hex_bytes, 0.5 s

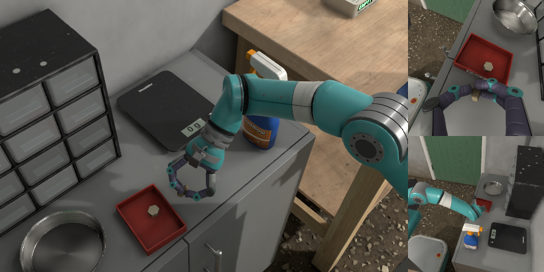R -33 725 447, -48 74 -47, -85 -25 47, 6, tips 0 -13 108, 10 4 107, -10 12 110. Camera 764, 1 77 63, 100 -2 0

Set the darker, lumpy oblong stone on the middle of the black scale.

604CC366A2BD623DDAFFF80080D7F98008008008007EE7F5
